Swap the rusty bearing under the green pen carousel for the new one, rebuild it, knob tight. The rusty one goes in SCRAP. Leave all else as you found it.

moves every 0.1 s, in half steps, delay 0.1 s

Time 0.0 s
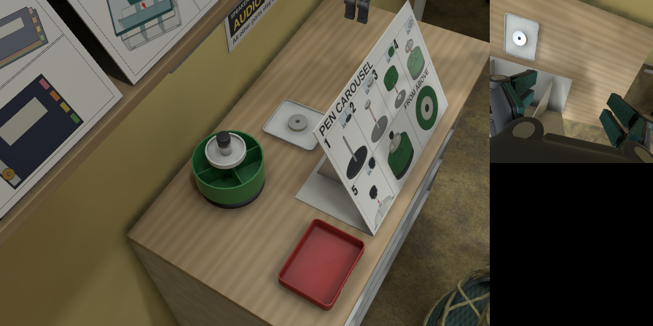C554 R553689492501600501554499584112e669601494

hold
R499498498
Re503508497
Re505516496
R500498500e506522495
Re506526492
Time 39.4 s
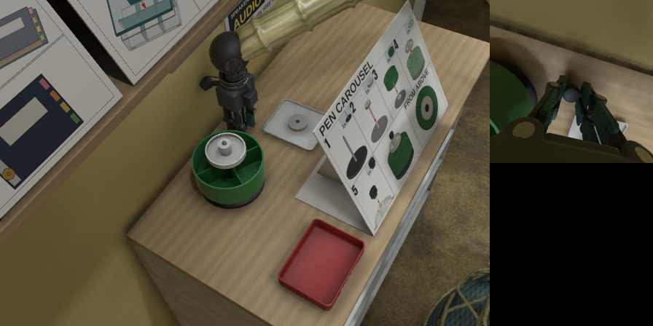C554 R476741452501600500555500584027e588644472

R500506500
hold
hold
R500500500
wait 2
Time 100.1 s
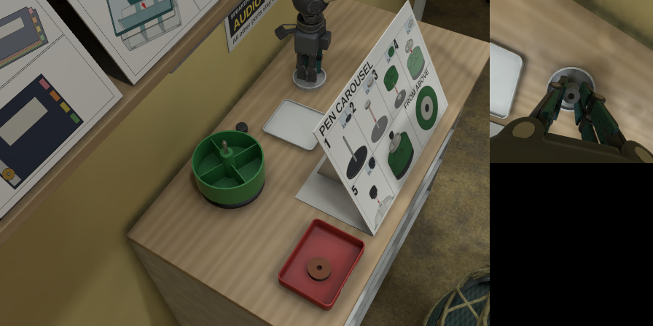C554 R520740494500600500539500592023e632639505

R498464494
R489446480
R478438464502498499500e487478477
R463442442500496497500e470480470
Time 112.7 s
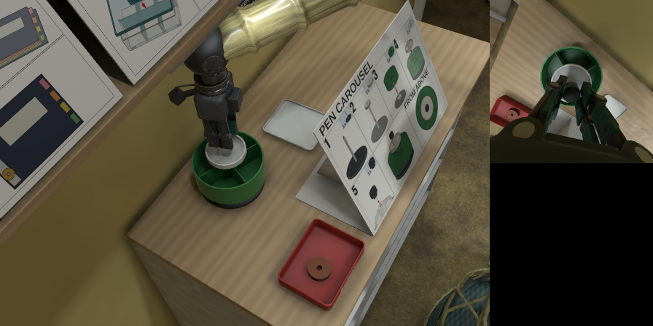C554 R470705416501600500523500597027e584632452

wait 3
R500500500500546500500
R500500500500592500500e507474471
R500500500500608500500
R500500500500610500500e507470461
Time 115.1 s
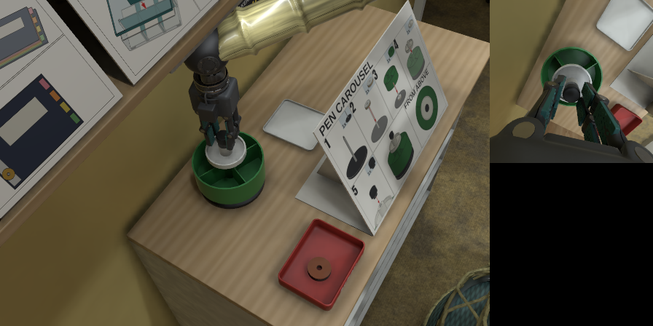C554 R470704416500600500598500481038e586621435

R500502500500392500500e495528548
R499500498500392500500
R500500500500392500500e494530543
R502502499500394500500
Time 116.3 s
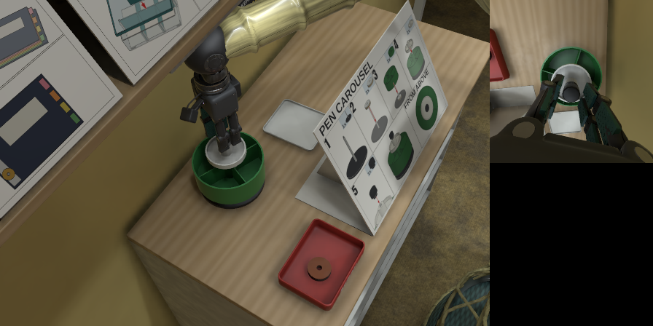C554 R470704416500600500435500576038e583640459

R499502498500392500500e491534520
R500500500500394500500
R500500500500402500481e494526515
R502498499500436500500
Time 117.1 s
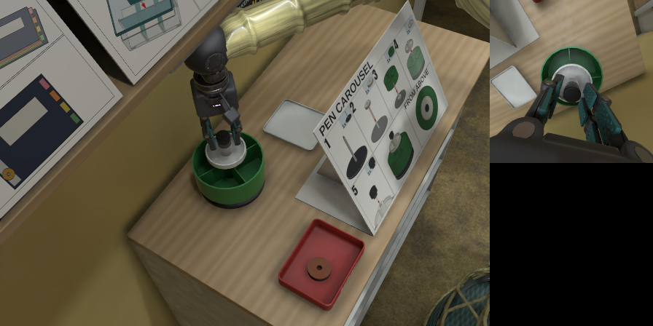C554 R470705416501600500401501487038e581648464

R500500500500604500500e507474484
R501500502500606500500
R501500502502604499500e508472481
R500500500502604499500
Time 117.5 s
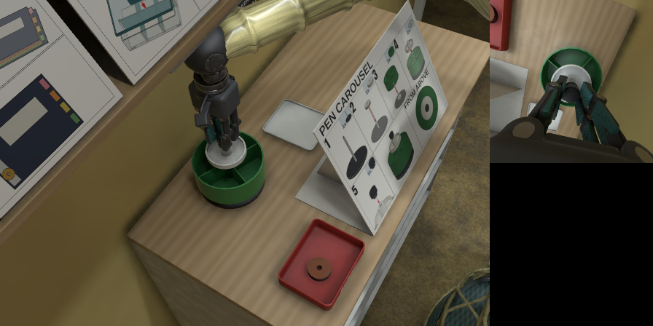C554 R470704416500600499420501561027e582642461

R500500500500608500500e508470475
R502500499502610499500
R500500500502610499500e507470471
R502500499500610500500
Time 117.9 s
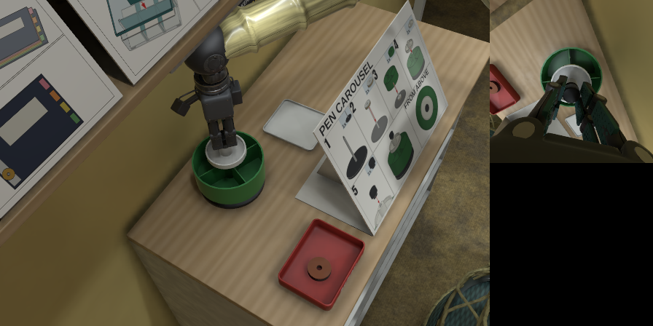C554 R470705416500600500489500599027e584635455

R500500500500610500500
R502498499499610498500e505470462
R502498499500608500500
R502498499500608500500e505474459
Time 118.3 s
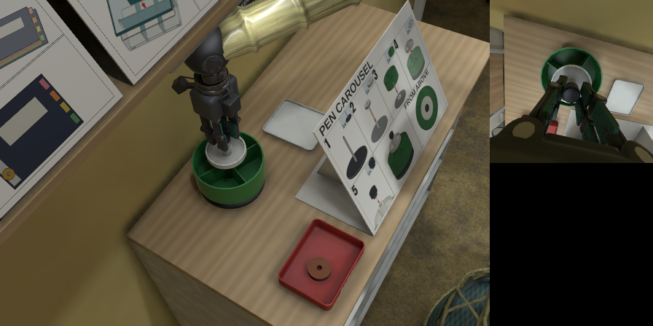C554 R470705416500600500567500574027e585628448

R502498499500610500500
R502498499500610500500e503474453
R502498499500610500500
R500498500500610500500
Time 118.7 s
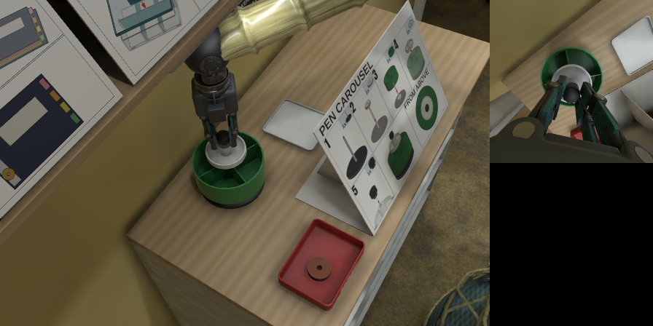C554 R470705416500600500599500511027e586623438

R500498500500608500500e501482448
R502498499502608499500
R500498500500610500500e500484443
R500498500500580500500
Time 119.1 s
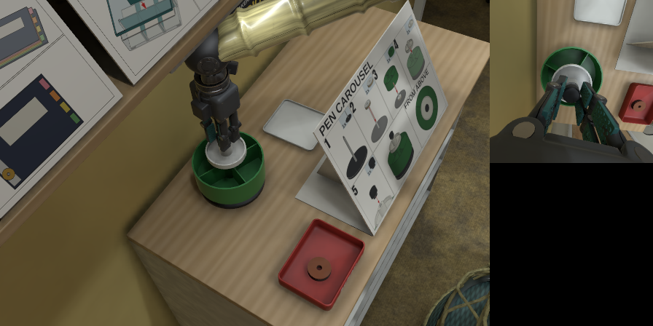C554 R470705416500600500567500426027e587618426

R500498500500534500500
R500498500500508500500
hold
hold
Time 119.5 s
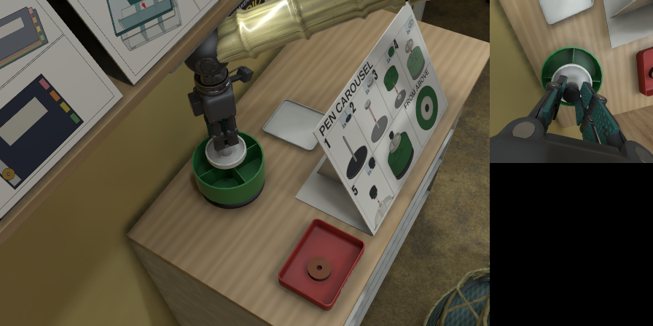C554 R470705416500600500536500407027e587617421

hold
hold
R501496502
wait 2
R501496502500498500511
R501496502500488500500
R501496502502452499500
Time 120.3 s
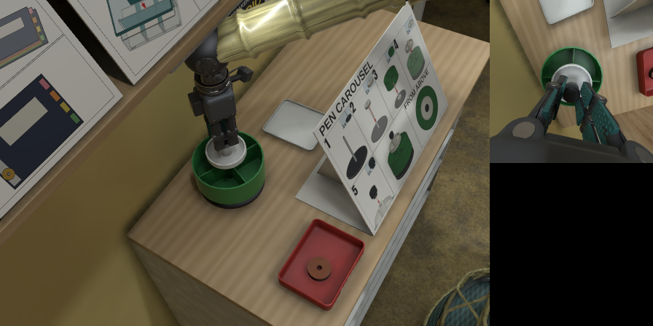C554 R470705416500600500538500407032e587617421

R502502499500412497500e497516549
R499502498499396498500
R498500501498394501500
R502498499500394500500e499520555
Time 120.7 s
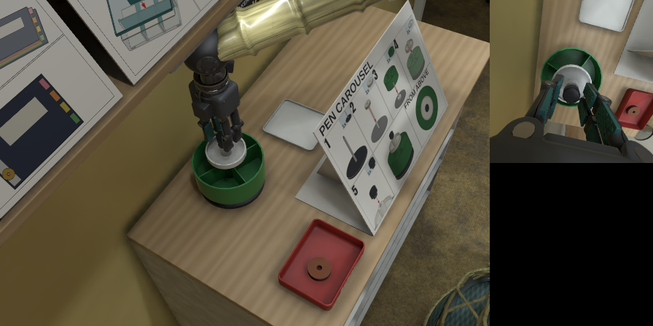C554 R470705416500600500586500449038e587619429

R502500499500392500500
R498502501500392500500
R500502500500394500500e494528546
R500500497500394500500
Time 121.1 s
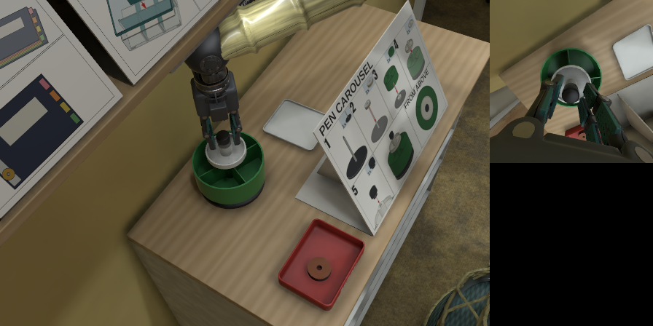C554 R470704416500600500596500529038e586624440

R500500500500394500500e494530543
R500500500500392500500
R500500500500394500500
R502502499500392500500e491534536
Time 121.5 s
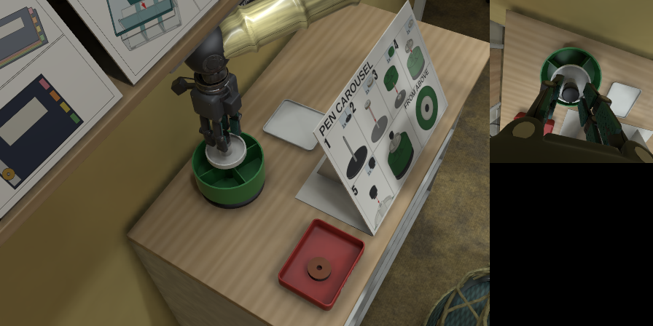C554 R470704416500600500544500590038e585630450

R502500499500394500500
R500502500500394500500e491534530
R499500498500392500500
R500500500500392500500e492532525
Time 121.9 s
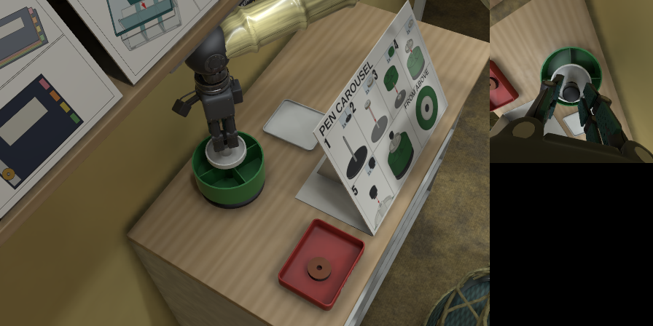C554 R470704416500600500465500594038e584637457

R500500500500394500500
R500500500500394500500e491530520
R500500500500394500500
R500500500500394500500e493530516
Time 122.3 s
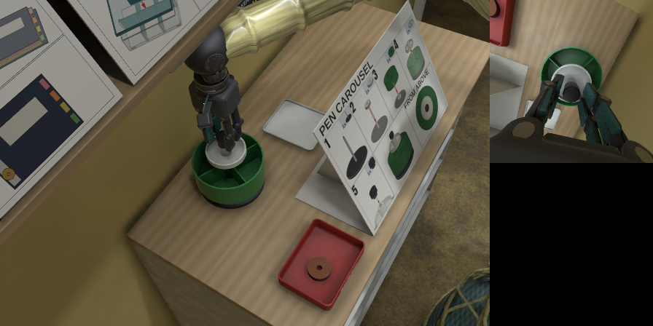C554 R470704416500600500408501538038e582644462

R502500499500400500481
R502500499500436500500
hold
R502502499500534500500e500496497
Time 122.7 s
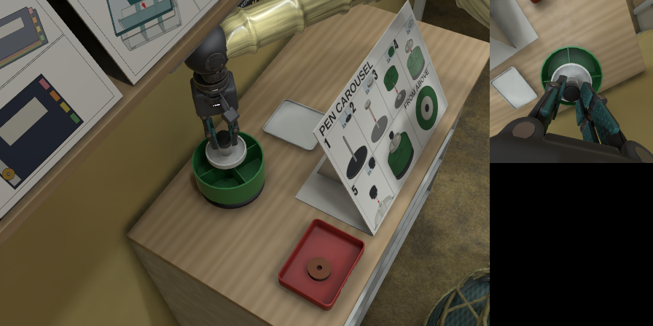C554 R470704416501600500402501482027e581648465

R502500499500582500500
R502500499500602500500e505476488
R502500499500606500500
R502500499500606500500e508468481
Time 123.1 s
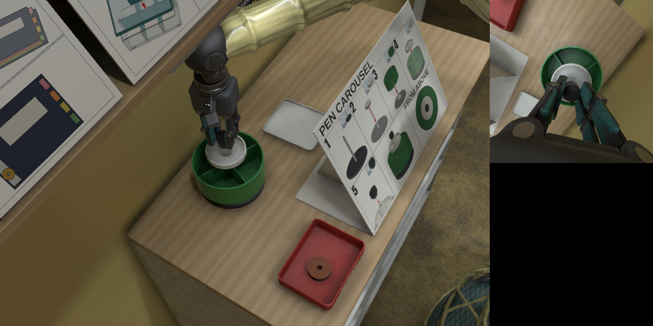C554 R470704416501600500408501538027e581645463

R500500497502606499500e506472479
R499500498502606499500
R499500498500608500500e507470474
R500500500500608500500
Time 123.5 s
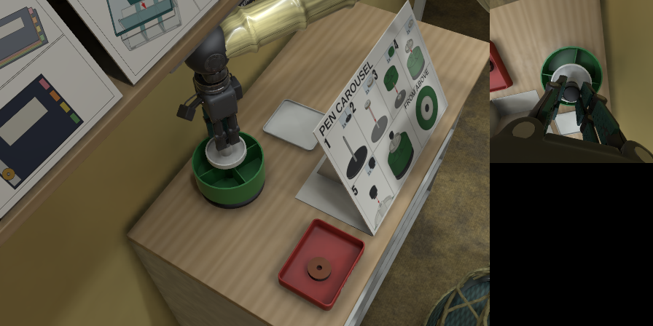C554 R470704416500600500464501593027e583639458

R498500501502608499500e506470469
R498500501502610499500
R498500501500610500500e506468466
R498500501501610502500
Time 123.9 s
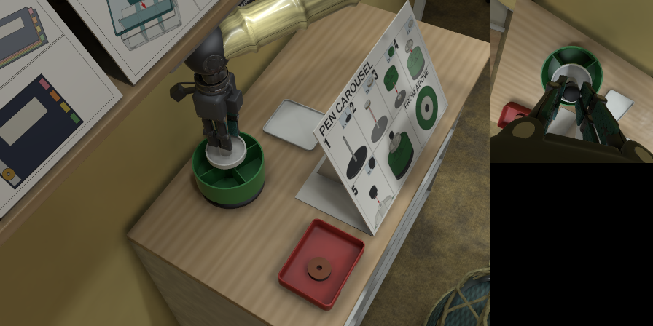C554 R470705415501600500545500589027e584632452

R498500501502610499500e505472459
R500500503502610499500
R500500503500610500500e507472455
R500500503503610500500
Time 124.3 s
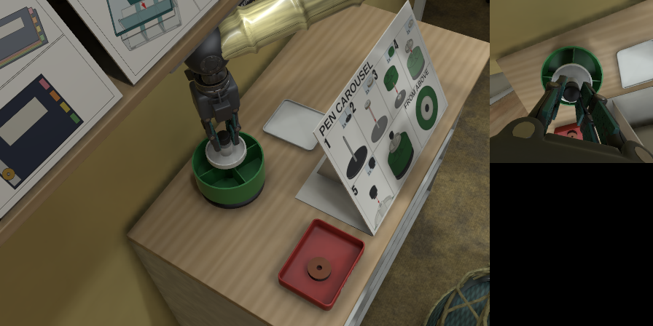C554 R470705415500600499596500527027e586626443

R501500504502610499500e502474449
R503500503502610499500
R503500503502610499500e502480446
R503500503503610497500
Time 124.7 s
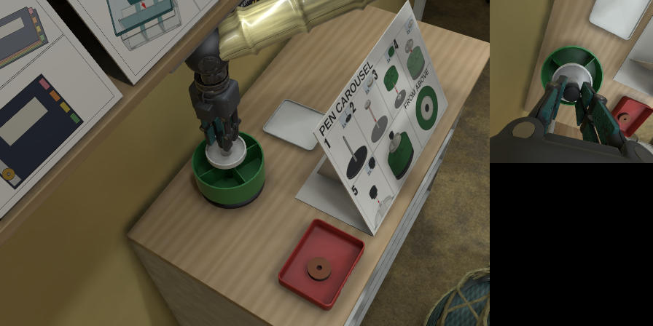C554 R470705415500600499589500455027e587620433

R503500503500610497500e499486442
R504500502500580497500
R504500502502536499500
hold
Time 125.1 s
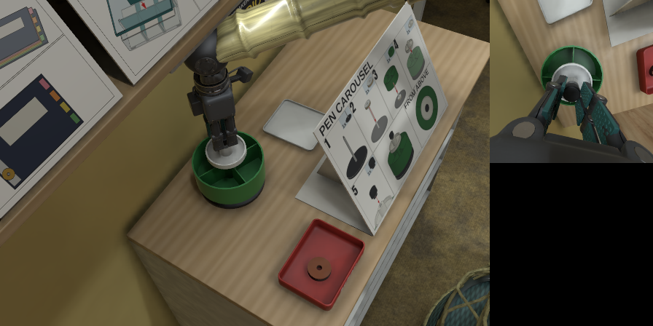C554 R470705416500600500532500405027e587617421

hold
R500498500500500500500
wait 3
R503500500500496500511
R504500502502486499500
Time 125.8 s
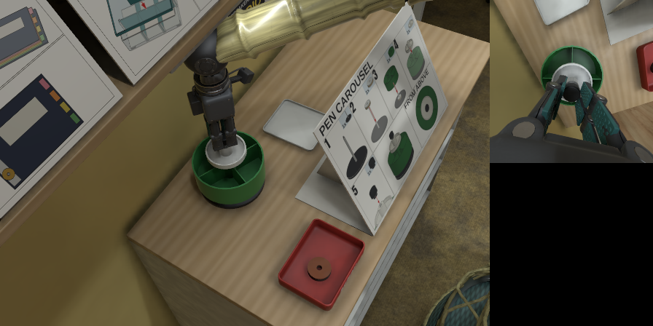C554 R470705416500600500531500405027e587617420

R504500502500452497500
R502500499499418498500e498512545
R500500500500400500500
R500500500500398500500e499518555
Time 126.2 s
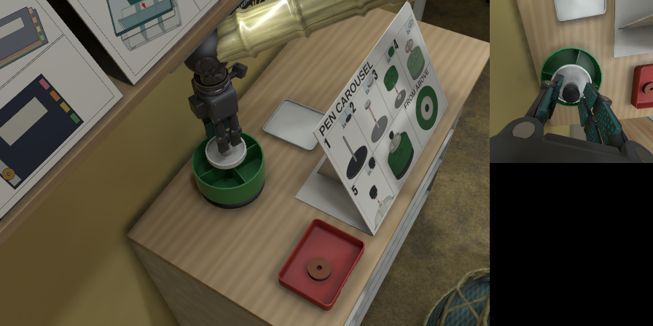C554 R470705416501600500562500421038e587618426

R499500498500398500500
R498500501500398500500
R500500500500398500500e497524549
R502500499500400500500
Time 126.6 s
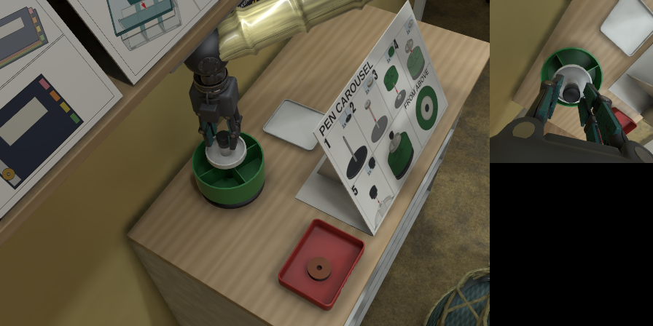C554 R470705416500600500598500478038e586622436

R500502500500398500500
R500500500500398500500e494528543
R499500498500398500500
R500502500499398498500e493532539
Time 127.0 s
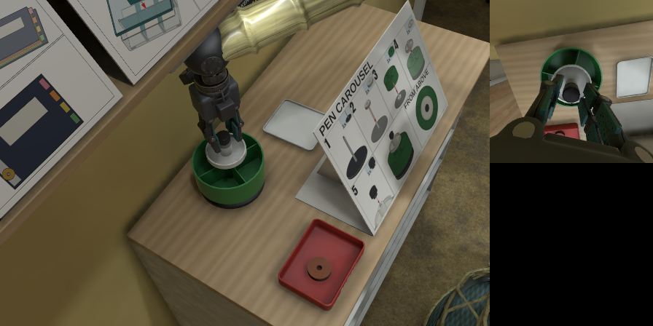C554 R470705416500600501579500561038e585627446

R500500497500398500500
R500500500500398500500e494530531
R500500500500398500500
R500502500500398500500e493532529
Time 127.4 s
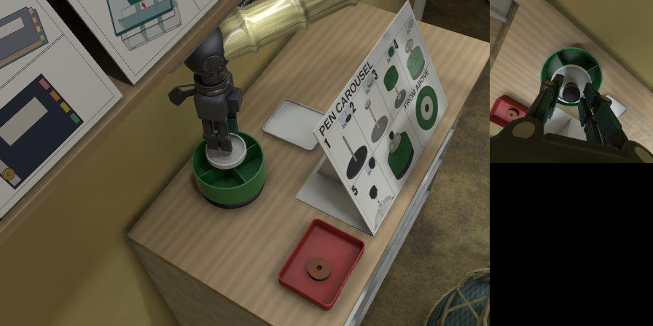C554 R470705416500600500513500599038e584634454

R500500500500398500500
R500500500500398500500e493530524
R499500498500398500500
R499500498500398500500e492530519
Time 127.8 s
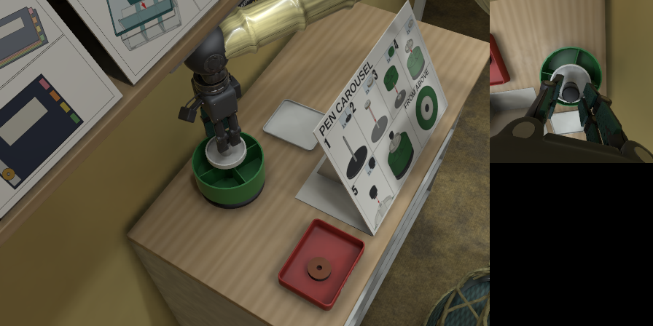C554 R470705416500600500439500580038e582640459

R500500500500400500500
R501500502500398500500e494528518
R500500500500398500500
R499502498500404500481e493526514
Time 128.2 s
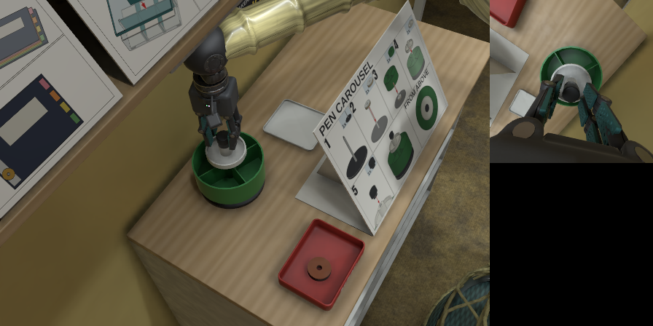C554 R470705416501600500401501514038e581647463

R500500497500438500500
R502500499500484500500
R500500500500538500500
R500500500500582500500e504482489
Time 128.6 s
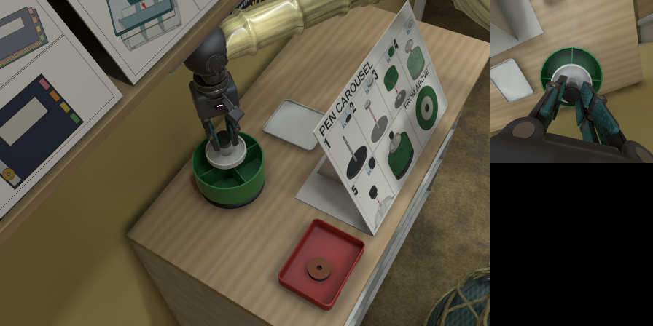C554 R470705416501600500405501469027e580650465

R500500500500600500500
R499500498500604500500e504474483
R499500498502604499500
R499500498500602500500e505474481
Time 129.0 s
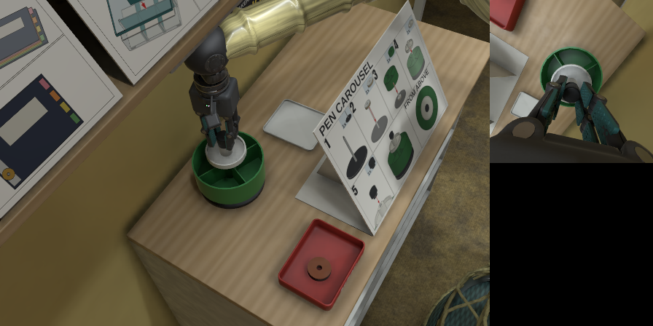C554 R470705416500600500407501537027e581645462

R500500500500602500500
R498500501500604500500e505472478
R499500498502602499500
R499500498502602499500e506472472
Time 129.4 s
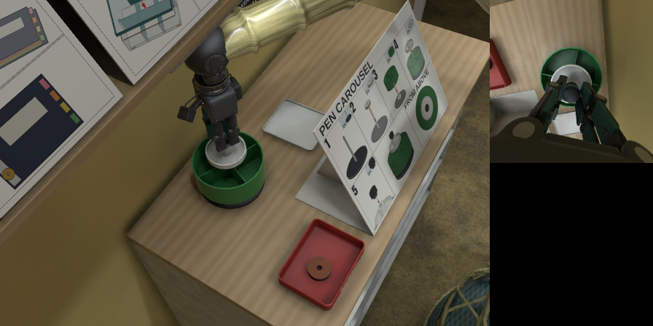C554 R470705416500600500461500592027e583639458

R499500498500604500500
R497498500500602500500
R497498500500602500500e505472468
R498498501500604500500
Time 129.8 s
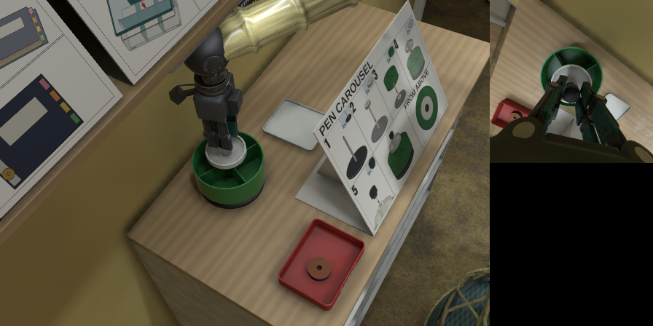C554 R470705416500600500537500593027e584632451

R498498501500604500500e506472464
R499498498500602500500
R499498498500602500500e504474458
R499498498502602499500
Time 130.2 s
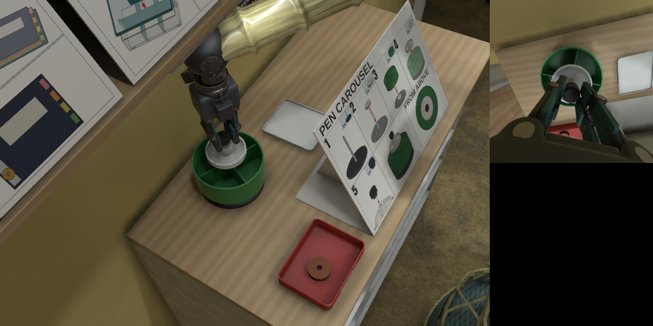C554 R470705416500600499592500539027e585626444

R500498500502604499500e503476453
R500498500502604499500
R500498500502602499500e502482449
R500498500502602499500
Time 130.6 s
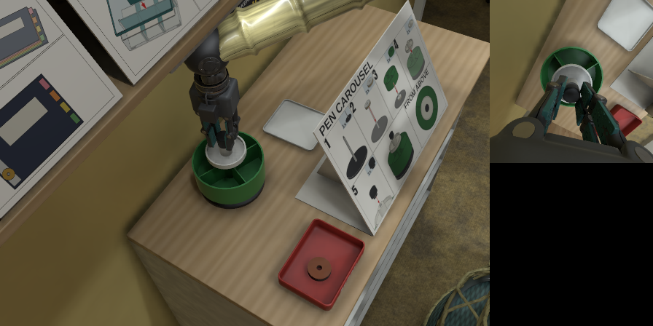C554 R470705416500600500593500462027e586621434

R500498500502602499500
R500498500502596499500e498488450
R500498500500560500500
R500498500500520500500
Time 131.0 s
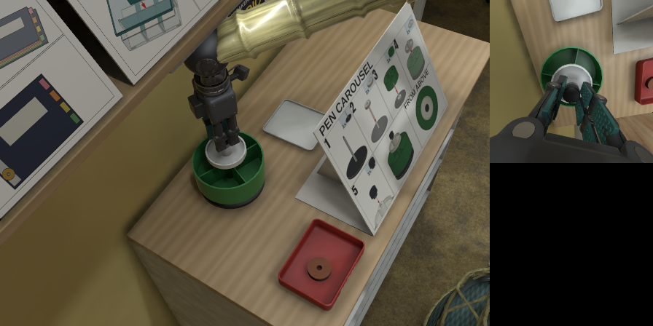C554 R470705416500600500548500412027e586617423

hold
hold
R500498500500498500511
R500498500500488500500
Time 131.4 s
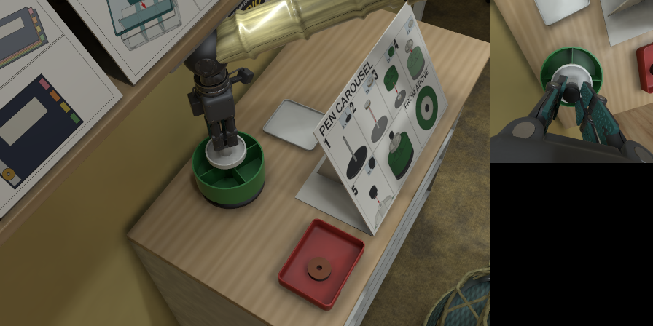C554 R470705416500600500532500405027e586617421

R500498500500450500500
R500500500500412500500e498514545
R500500500500394500500
R500500500500390500500e497520557
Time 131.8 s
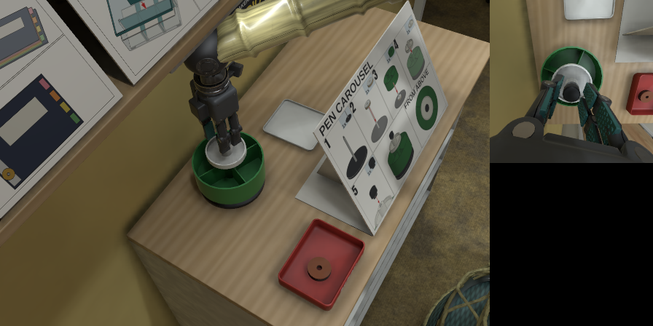C554 R470705416500600500571500430038e586618427

R500500500500392500500
R500502500500392500500e495524553
R500500500500392500500
R500500500500392500500e495528548
